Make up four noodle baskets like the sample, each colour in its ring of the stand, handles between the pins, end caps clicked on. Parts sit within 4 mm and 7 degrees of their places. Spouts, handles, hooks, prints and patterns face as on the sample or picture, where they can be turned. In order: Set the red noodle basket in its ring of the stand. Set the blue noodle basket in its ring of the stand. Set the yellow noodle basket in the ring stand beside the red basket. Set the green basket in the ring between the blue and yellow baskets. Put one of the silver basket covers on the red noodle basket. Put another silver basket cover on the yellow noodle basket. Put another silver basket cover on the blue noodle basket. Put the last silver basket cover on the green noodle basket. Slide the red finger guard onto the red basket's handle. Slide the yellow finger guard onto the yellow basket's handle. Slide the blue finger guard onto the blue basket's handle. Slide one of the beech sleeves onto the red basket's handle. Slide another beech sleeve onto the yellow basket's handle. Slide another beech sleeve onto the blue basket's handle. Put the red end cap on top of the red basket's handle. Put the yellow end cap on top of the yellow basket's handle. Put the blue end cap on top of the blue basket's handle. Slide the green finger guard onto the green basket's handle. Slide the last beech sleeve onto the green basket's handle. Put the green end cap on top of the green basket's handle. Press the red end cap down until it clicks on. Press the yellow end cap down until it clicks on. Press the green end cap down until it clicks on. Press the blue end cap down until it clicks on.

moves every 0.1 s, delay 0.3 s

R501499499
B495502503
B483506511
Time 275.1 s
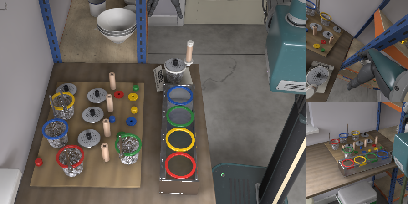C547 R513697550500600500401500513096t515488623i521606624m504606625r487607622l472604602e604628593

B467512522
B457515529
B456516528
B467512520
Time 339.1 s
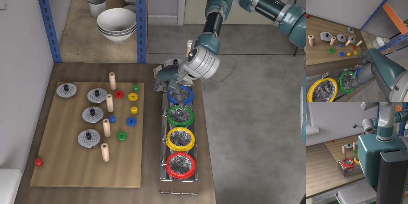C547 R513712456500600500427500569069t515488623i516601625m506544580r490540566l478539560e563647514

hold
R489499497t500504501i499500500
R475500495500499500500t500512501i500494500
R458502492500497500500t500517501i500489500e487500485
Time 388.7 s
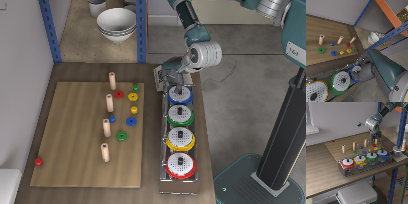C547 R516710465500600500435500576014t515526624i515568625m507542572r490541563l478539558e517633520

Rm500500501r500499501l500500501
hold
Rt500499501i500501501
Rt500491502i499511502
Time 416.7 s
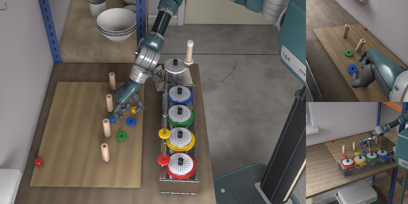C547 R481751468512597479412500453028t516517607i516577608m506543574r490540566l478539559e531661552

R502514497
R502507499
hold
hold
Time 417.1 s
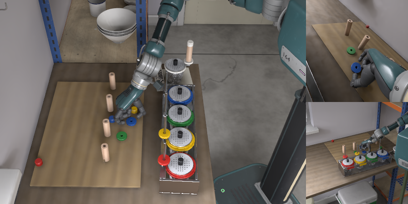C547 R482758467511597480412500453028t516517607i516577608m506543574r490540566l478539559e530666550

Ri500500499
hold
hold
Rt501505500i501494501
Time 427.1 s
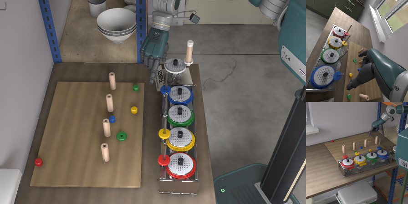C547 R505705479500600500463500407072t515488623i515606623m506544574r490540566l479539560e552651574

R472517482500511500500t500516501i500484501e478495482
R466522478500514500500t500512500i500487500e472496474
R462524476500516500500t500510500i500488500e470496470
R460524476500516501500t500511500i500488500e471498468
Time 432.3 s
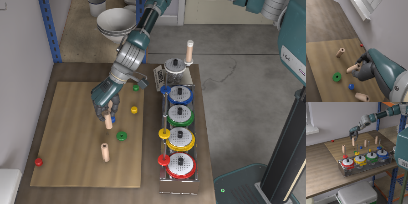C547 R467726447500600500418500443008t515531624i515565625m506544567r490541559l479541554e521650532

R538471466500495500500t500506498i501494498e498482484
R538471467500495500500t500508498i501493498m500500499r500501499l500500499e498482481
R538470466500496499500t501506499m500501498
R538470467500496499500t500505499i500495499m500500499
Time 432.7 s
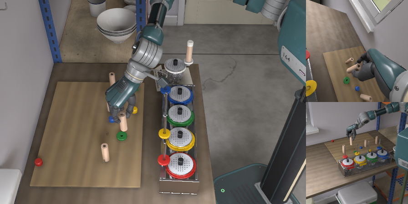C547 R479715436499600500421499439008t515531624i515565625m506544567r490541559l479541554e521645529

R538471467500496500500t501506499
R536473469501496500500t501505499m500500501r500500501l500500501
R532476472501496500500i501495499e501484476
R524481478500497500500t500505499m500500501e502486482
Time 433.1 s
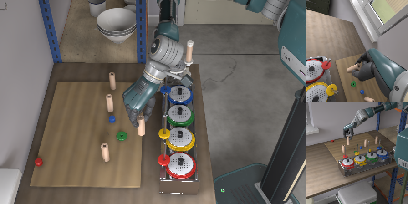C547 R494703422500600500425500434008t515531624i515564625m507544565r490542558l478541553e520638521

R516487486500498500500
R509493494
hold
R502500499
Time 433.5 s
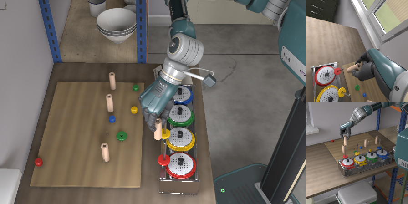C547 R505694411500600500428500431008t515531624i515565625m507544566r490542559l478541554e520632511

hold
hold
hold
hold
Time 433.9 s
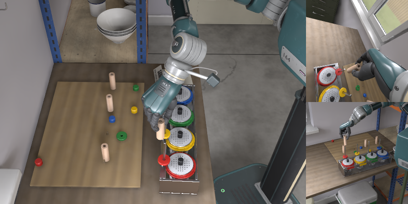C547 R506693411500600501428500430008t515531625i515565625m507544566r490542559l478541554e521631510

R507502496498500501500
R512504493497500501500
R512507493497500501500
R507508495498500501500
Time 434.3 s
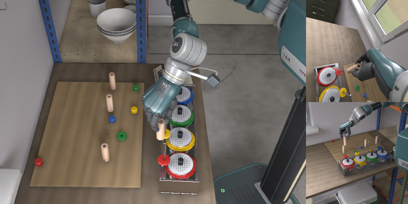C547 R507694410499600500428499430008t515531625i515565625m507544566r490542559l478541554e521631510

R503508498
R502506499
hold
R502501499
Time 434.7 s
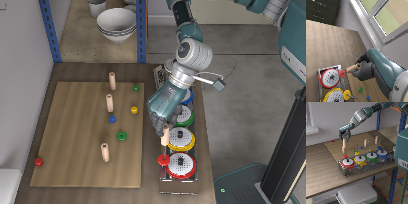C547 R510696408498600497428496430008t515531625i515565625m507544566r490542559l478541554e520632509

hold
hold
R501500500
hold
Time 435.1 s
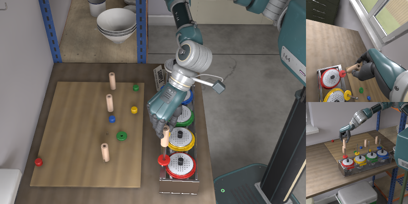C547 R510698408498600497428496430008t515531625i515565625m507544566r490542559l478541554e520633508

hold
hold
R502508499
R502518499
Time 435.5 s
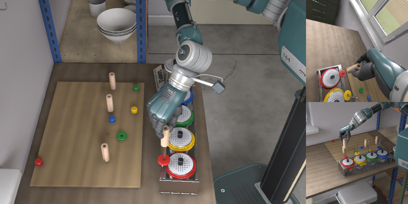C547 R510698408498600497428496430008t515531625i515565625m507544566r490542559l478541554e520633508

R502528499e496515496
R501531499e496516497
R501530500e497516495
R502527500e497516497
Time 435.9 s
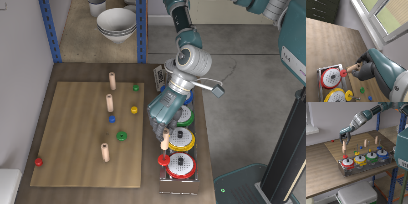C547 R510704408498600497428497430008t515531625i515565625m507544566r490542559l478541554e519637508

R502519500e498512498
R501512500
R501505500
hold
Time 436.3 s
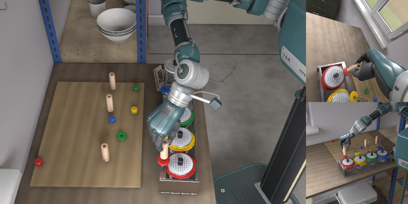C547 R510714408498600497429497430008t515531625i515565625m507544566r490542559l478541554e518641506

hold
R502500499t500504499i500496499
R501501499t500501500i500499500
Rt500499500i500501500
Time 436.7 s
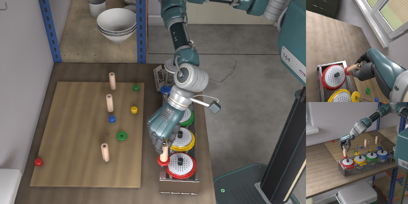C547 R510716408498600497428497430008t515531625i515565625m507544566r490542559l478541554e518643506

R501501500t500499500i500501500
Rt500498500i500502500
R502498500t500497500i500502500
R502488500t500493500i500505500m500500501r500500501l500500501
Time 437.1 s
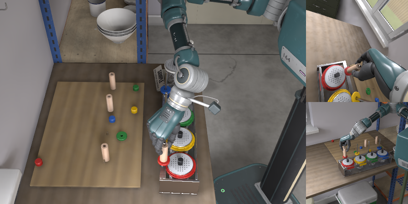C547 R510717408498600497428497430010t515530625i515566626m507544566r490542559l478541554e518644506

R501478499t500493500i500505500m500500502r500500502l501499503
R501471500i500503500m500500505r500500503l501499504
R499473501m500500506r500500503l501498503e503484506
R491483504l500499503e502490508
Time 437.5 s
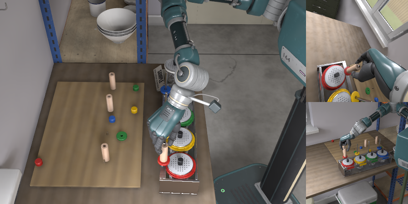C547 R510714408498600497428496430017t515525625i515570626m507544567r490542560l478541554e518643506

R480498507r500500502e501498508
R469513511501500499500m500500501
R461521514r500499501
R458525516r500499501
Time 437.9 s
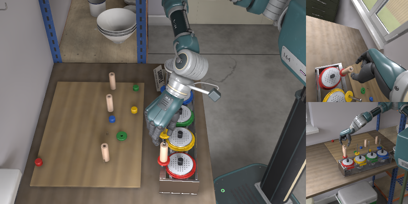C547 R506706410498600497428496430021t515522625i515572626m507544573r490542564l479539559e519637510

R457526517501500500500
R458526516r500499501
R457526516501500500500e498516501
R457526516e498515498
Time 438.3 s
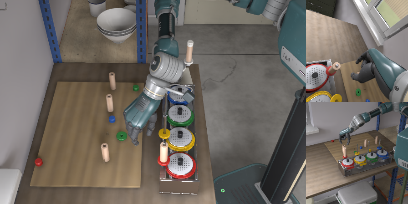C547 R491714416499600498428498430021t515522625i515572626m507544574r490541565l479539559e518642513

R458525516
R463523514501500500500
R469518512
R480511507
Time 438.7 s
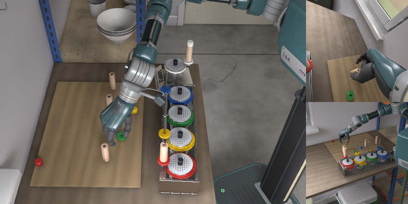C547 R471726424500600499429499430021t515522625i515572626m507544574r490540566l479539559e517650514

R490507504
R497502501
hold
hold
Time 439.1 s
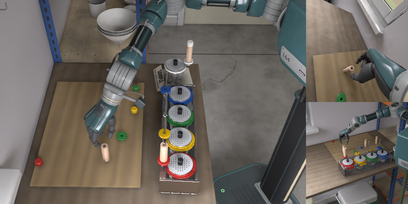C547 R461732428500600500429500430021t515522625i515572626m507544574r490540566l479539559e517655513

hold
hold
R504507497500501500500
R505514495500502501500
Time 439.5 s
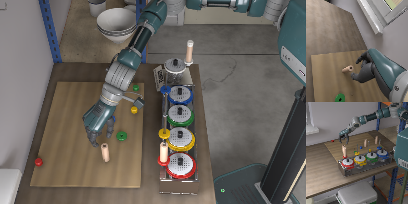C547 R461732428500600500429500430021t515522625i515572626m507544574r490540566l479539559e517655513

R505521496
R503521498e500509493
R502518500
R501510500
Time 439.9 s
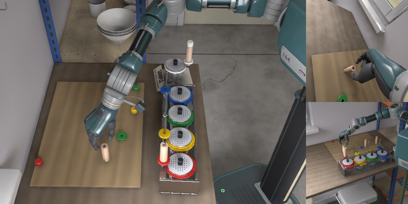C547 R462736427499600500428500431021t515522625i515572626m507544574r490540566l479539559e517657512

R502504499
hold
hold
hold
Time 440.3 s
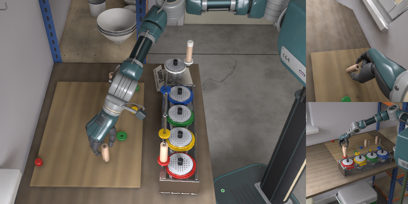C547 R462742426499600500427499431021t515522625i515572626m507544574r490540566l479539559e517660510

hold
Rt500507500i500494500
Rt500512500i500488500
Rt500508500i500492500
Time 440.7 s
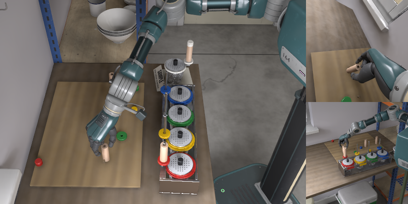C547 R462743426499600500427499431021t515522625i515572626m507544574r490540566l479539559e517660510

Rt501507498i501494498r500500499l500500499
Rt501510497i501491497m500500497r500500497l501500497
Rt501512496i502489496
Rm500500497r500500497l501501497
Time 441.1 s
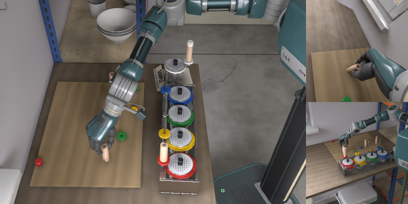C547 R462743426499600500427499431009t515530625i515564626m507544574r490540566l479539559e517660510

Ri502489497m500500497r500500497
Rm500500497l500500498
Rm500500497r500500497l500500498
hold
